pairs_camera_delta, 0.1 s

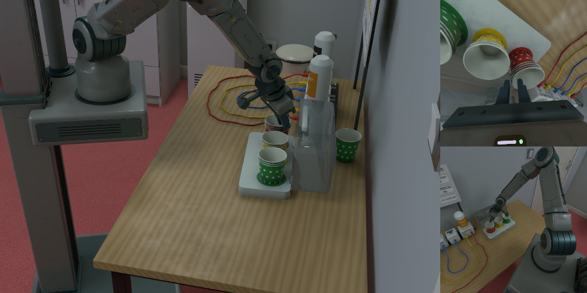R 179 -67 1507, 30 61 73, -45 -59 67, 16. Base. Camera 856, 2 -85 -53

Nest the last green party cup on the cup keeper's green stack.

position x=+0 y=-12 z=-10 rotation rx=+0.0 ry=+0.4 rz=+0.3 | base forward=+0 left=+0 turn_left=+0.0
